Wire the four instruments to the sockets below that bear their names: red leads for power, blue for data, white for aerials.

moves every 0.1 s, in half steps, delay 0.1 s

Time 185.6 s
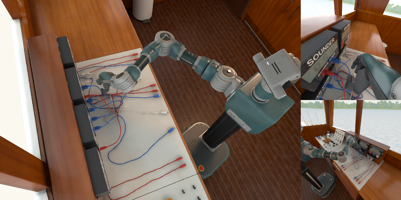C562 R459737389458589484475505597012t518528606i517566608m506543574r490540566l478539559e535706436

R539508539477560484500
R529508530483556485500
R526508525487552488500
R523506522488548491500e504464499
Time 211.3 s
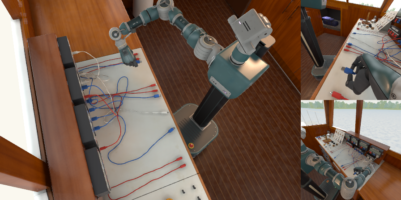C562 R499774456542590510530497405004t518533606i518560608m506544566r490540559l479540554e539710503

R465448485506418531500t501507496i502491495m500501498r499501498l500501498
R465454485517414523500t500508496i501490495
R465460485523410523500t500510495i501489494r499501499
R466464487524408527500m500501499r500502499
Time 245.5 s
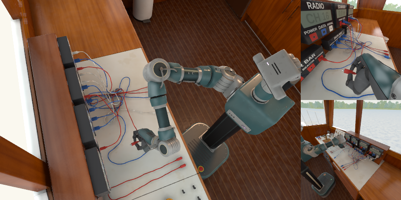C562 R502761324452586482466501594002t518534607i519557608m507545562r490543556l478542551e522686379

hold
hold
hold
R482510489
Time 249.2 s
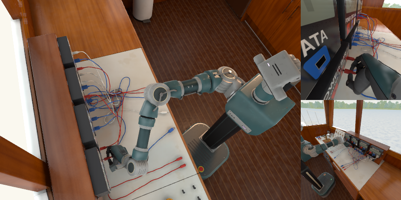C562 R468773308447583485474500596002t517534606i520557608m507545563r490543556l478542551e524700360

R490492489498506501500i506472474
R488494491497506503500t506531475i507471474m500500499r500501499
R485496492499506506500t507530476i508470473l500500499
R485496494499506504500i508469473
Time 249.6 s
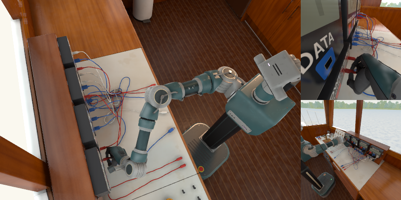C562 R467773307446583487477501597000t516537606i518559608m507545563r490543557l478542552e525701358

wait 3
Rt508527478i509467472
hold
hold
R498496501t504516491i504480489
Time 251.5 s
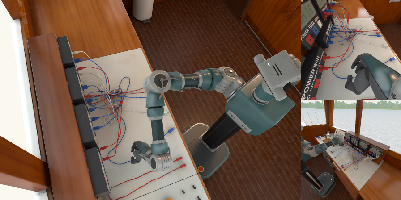C562 R500759309444580479508530595011t517529606i517566607m507544572r490541562l478540557e523691368

R586496493448584477500r500500502
R581500491455588474500r500500502l501500501
R577502488462590472500e493518527
R573504487471592468500l500500501
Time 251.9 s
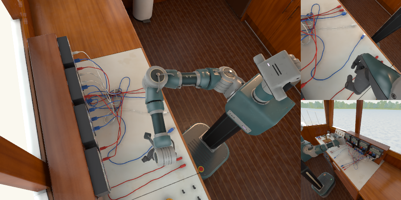C562 R517759307445582484562553559011t517529606i517566607m507543574r490541565l479540558e521695374

R569506486478594466500r500499501
R563508487485596461500
R561510486490594458500
R557512487497594456500
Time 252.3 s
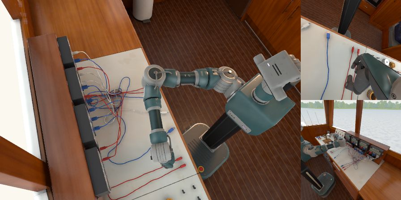C562 R531761305462593503593538499011t517529606i517566607m507543574r490540566l478540559e520699379

R555516487503592453500
R552522488510590451500
R552526488515586448500e499534531
R550532490518580445500
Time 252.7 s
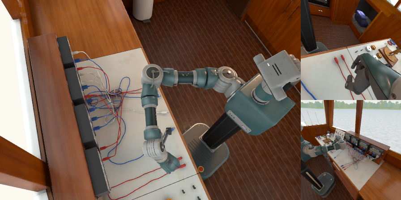C562 R543764303502598519580510441011t517529606i517566607m507543574r490540566l478540559e519706385

R548536491519574447500
R543544494519556457500
R536546495514538468500
R526540494506520483500
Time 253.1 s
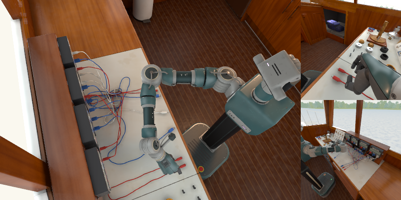C562 R554772302544587521546498411011t517529606i517566607m507543574r490540566l478540559e520714391

R513532497501508494500
R506518500
R504508501
hold
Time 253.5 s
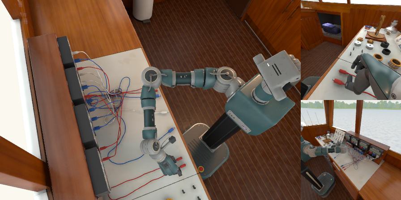C562 R556778301550585519540497409011t517529606i517566607m507543574r490540566l478540559e520718391

hold
R502500499
hold
R506500500504500501500
R532504498516500508500
R552510497531500516500
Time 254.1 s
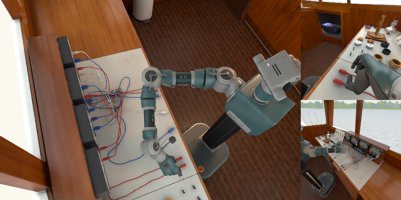C562 R556778301550585520540498409011t517529606i517566607m507543574r490540566l478540559e520718391

R548524498531500516500
R526536502524500512500
R509536504513502505500
R503528503
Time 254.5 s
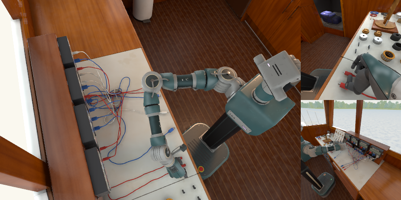C562 R564783302542583536540519410011t517529606i517566607m507543574r490540566l478540559e520713381

R502522500500500500500
R503518497
R507512487492500498500
R511508480483500494500
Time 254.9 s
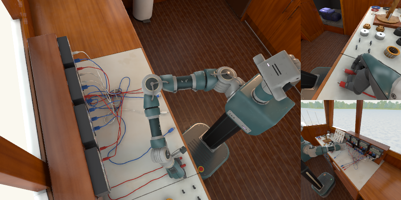C562 R564788302542583538539521410011t517529606i517566607m507543574r490540566l478540559e520715379

R514506479472500487500
R511508480465500483500i500499501
R507506489474500487500r499501501
R503502497i500500501
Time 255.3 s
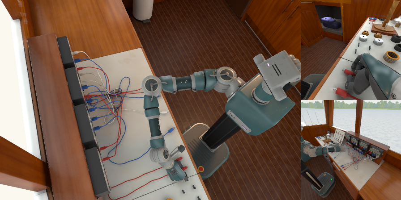C562 R566789297548585523540502409011t517529606i517566607m507543574r490540566l478540559e521723382

R505502497496500499500
hold
Rt499499501
Rr500500499
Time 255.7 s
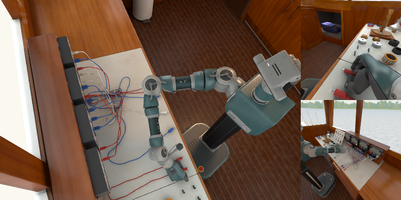C562 R566789296550585519540497409011t518529606i518565608m507543574r490541567l478540559e521725384

R504502501500502500500t499502501i500497500
R503502503500506500500t499504501i500495500
R503502503500510500500
R504502501500510500500t499504500i501495499
R504502499500506500500i501495500
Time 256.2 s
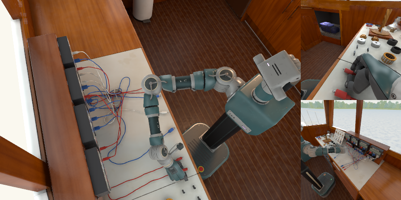C562 R566789296550585517537497407006t518531606i518562608m507543574r490541566l478540559e521724385

R504502499500504500500t499502500i500495500
Rt499500500i500498499
R502500500t500505498i501494497m500500498r500500498l501500499
R502498500t500510495i502490494m500500497r500500497l501500497
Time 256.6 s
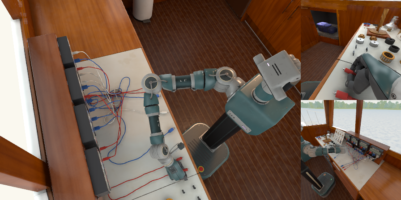C562 R566789296551585515534497406003t518532606i518558608m507543574r490541566l478540559e521724386

R502488500t501511495i502489494m500500497
R501478502t500507497i501492496m500500497r500500497
R496464507t501504499i501495498m500500497r500500497l501501498
R488452516499496504500m500500497l501501498
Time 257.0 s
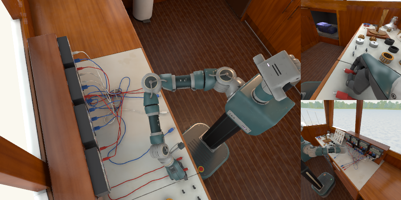C562 R566787296551585515534497406001t517534605i518557608m507543571r490540563l479540556e521723387

R468438523492480516500m500500497r500500497l500501498
R452430525484460531500t500505498i501494497m500500497l500500498
R447438522481442536500t500506497i501493496m500500497r500501497l500500498
R451454515487430536500t501507497i502492496m500500497r500501497l500501498
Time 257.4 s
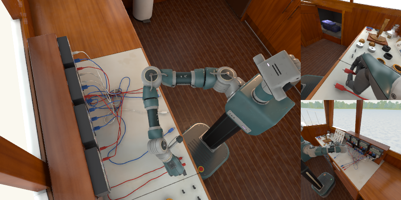C562 R560776301539591516546496412002t518534606i518557608m507543567r490540560l479541554e520716391

R454470511505422528500t501508496i502491495m500501498l500501498
R457478508521416524500t501509495i502490494m500501498r500501498
R459484506525410531500t501510495i501489494m500501499r500501499
R459486506520406542500m500501499
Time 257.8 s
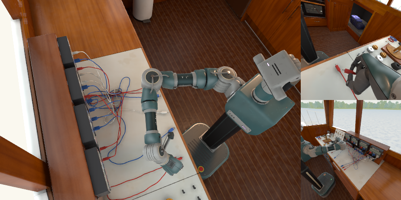C562 R548769304508596529585509448001t517534606i519557608m507544564r490541557l478542551e520709379

R457488508508402549500r500502499
R455490507498400551500t502510495e513452458
R451492508489400543500e506456493
R449494506485404533500
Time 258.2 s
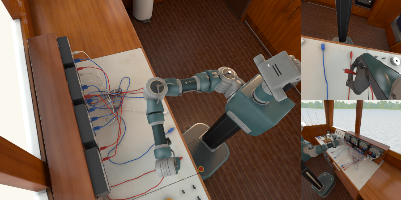C562 R537766306457587523590541512002t517534606i518557608m507545563r490543556l478542551e522701365

R445496505489408520500t501508496i502491495
R442496502493412511500i502492495
R438498501507416504500t501504498i501495497l500500499
R436500499519420505500
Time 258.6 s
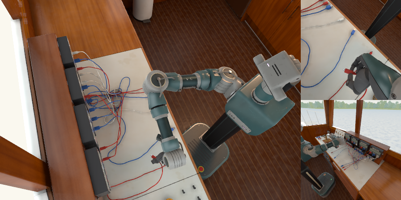C562 R524765305442579481558557559002t517534606i519557608m507545563r490543556l478542551e521696371

R431502495534422513500
R426506492544424521500i501494497
R420508488552428523500t501506497i502493496e513484450
R414512483554434522500t501507497i502492496
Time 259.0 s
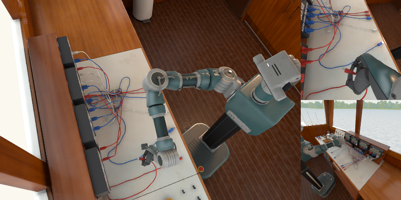C562 R510765304451581467511543590002t518534606i518557608m507545563r490544556l478542550e522695371

R402518478553446517500t501508496i502491495
R399528475548458514500t501509495i501490494
R412528474531474508500t501510495i501489494
R434526477516488504500
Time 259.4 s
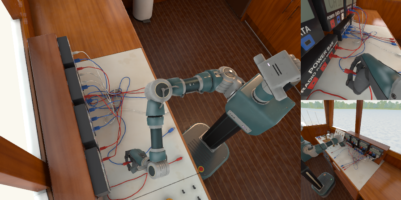C562 R489769301452585479470507595002t518534606i519557608m507545563r490544556l478542550e525695359

R456518485
R474512489
R487506493t502508496i502491495
Rt501505498i501494497
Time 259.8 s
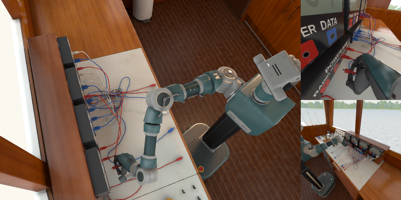C562 R478773297452586482465500594002t517534606i518557608m507545563r490544556l478542550e527699353

Rt501504498i501495497
R502498499
hold
hold
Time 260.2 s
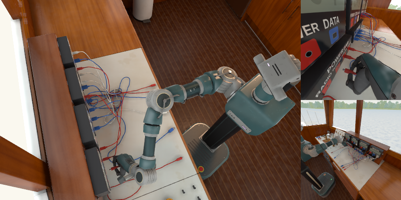C562 R477774297452586482465500594002t518534606i518558608m507545563r490544556l478542550e527700353

hold
R495494497499500504500
R485492492499500506500
R485492492
R491496496
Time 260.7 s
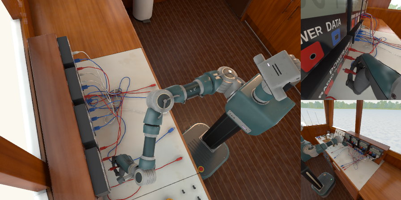C562 R476773296450585482465500594002t518534606i518558608m507545563r490544556l478542550e527700352

R493498496
R495498497
R497498497
R497498497
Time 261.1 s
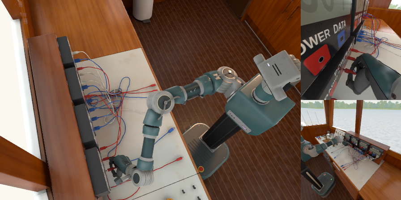C562 R473773295450585482465500594002t518534606i518558608m507545563r490544556l478542550e527701351

Rt501505498i501493497
Rt501506497i501492496
Rt502507497i502491496
Rt502508496i502490495
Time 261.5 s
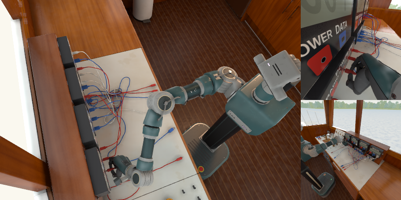C562 R473773295450584482465500594002t517534606i518557608m507545563r490544556l478542550e528701351

Rt502509496i502489494
Rt502510496
R500498500t502513493i503486491m500500501r500499501l501500501
R497498497t503523485i505478483l501500502
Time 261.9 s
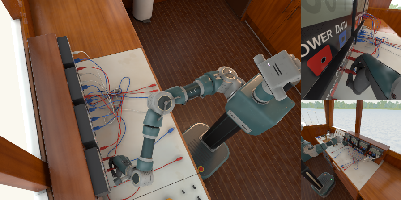C562 R473773295450584482465500594002t518534606i518557608m507545563r490544556l478542550e528701351

R491496494500502502500t505530477i507472475l501500501
R489496493497506503500i508471474
R487496493497508503500t506531476m500500499
R485498492497506503500t507530477i508470473r499500499
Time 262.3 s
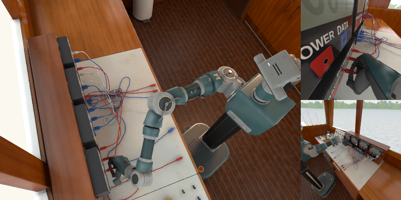C562 R472773294449584482467500594001t516536605i518558608m507545564r490543557l479542552e528702349

R485498492499506504500
R486496497
R486496497t507527479i508467472
Rt507527477i508468473l500500499
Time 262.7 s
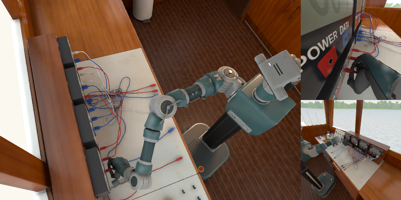C562 R471773293447583483471500596000t516538605i518560608m507545563r489543556l478542551e529703347

hold
hold
R498498501500500500500t504515490i504480489
R505498505t500500501i500499500l500500501
R506498508t500499500i500500501
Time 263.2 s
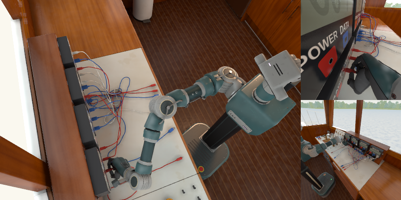C562 R471773293447583484471500596000t516538605i518560608m507545563r489543556l478541551e529703347

R507498506t500499500i500502501
R519492507t500499499i500503500
R538486514t500498499i500503499
R566474533t500493500i499505499m500499504r500500503l501498502
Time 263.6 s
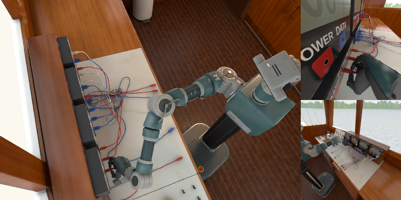C562 R473772294447583484471500596003t516535605i518562608m507545563r489543556l478542551e528702348

R585468556498504500500t501493502i499503500m500499506r500499504l501499503
R590468584493520496500m500500507r501498507l501499505
R583476605486538490500t502499501m500500506l501499503e477472583
R571482612479558486500t501500500m499500505r500501504l500500502e479482594
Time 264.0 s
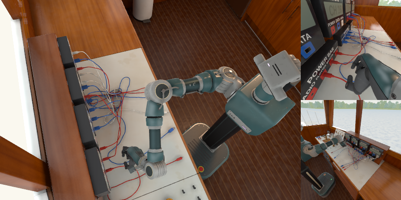C562 R490767308447583485479504598012t516528606i517566608m507544569r490541561l478540555e525694360

R561486612475572484500m499499504r500500502l500500502
R551492610475582484500r500500502l500500502
R544494606479588484500
R538496604481592485500r500499501l501500502
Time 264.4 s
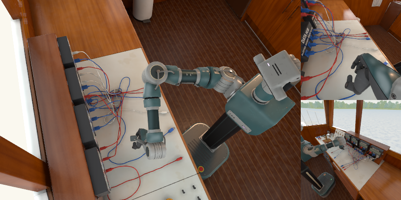C562 R502765331451587496530521593011t517528606i517566608m506543574r490541565l478540558e521693380

R533498601485594486500r500499501e503514604
R529500600489594487500e509516603
R527500599493596486500e517516605
R524502601496596484500l500499500
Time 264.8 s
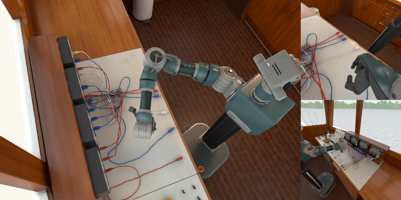C562 R509765352463592516582524552011t517528606i517566608m506543574r490540566l479540559e521696401

R520504600498594485500
R518506599502594484500
R518506601504592483500
R517508605507592481500
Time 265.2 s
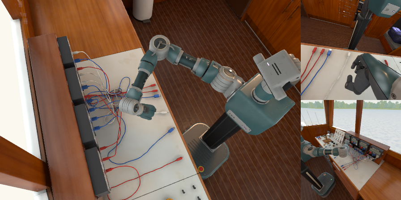C562 R514766373491595531598513488011t517528606i517566608m506543574r490540566l479539559e528700424

R514512609507590481500
R511516612507588479500
R510518616508586477500
R510522618508580475500
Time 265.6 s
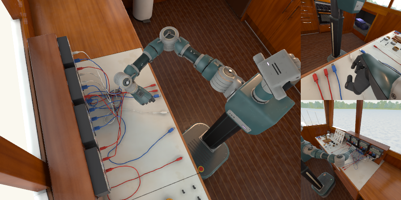C562 R518769396526592529573501431011t517528606i517566608m506543574r490540566l479539559e542707445

R508526617508570477500
R504530600506548483500e544514532
R501528579504528491500e523514514
R498522549501512496500e503508503
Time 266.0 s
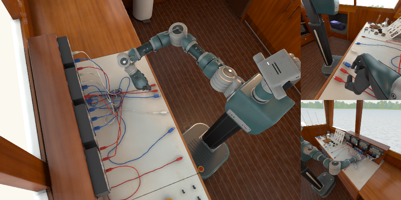C562 R520775418550585516536496407011t517528606i517566608m506543574r490540566l479539559e555710456

R497516528
R499512512
R501504504
hold
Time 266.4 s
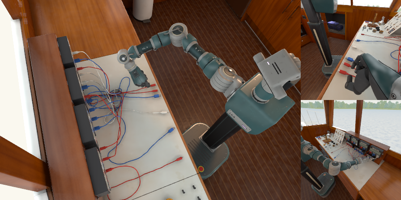C562 R519778423551585514533496406011t517528606i517566608m506543574r490540566l479539559e556711457

R502500500
hold
hold
R527502499488502497500
R548508498477502492500e523498516
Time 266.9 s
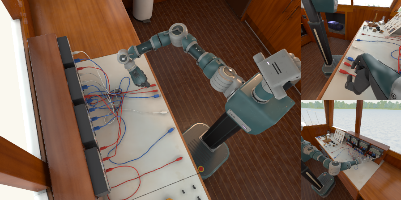C562 R519778424551585515533496406011t517528606i517566608m506543574r490540566l479539559e556711457

R547522501475504492500e510492509
R525534500481502493500
R509536498
R502530499
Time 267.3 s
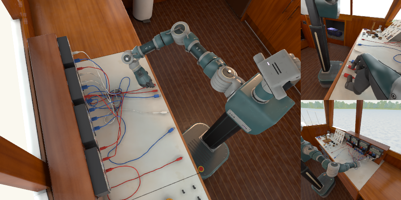C562 R526782423555583501531481407011t517528606i517566608m506543574r490540566l479539559e558711458

R502522499
R502516499
R501510504506500501500e487494493
R500506510513500505500e494492499
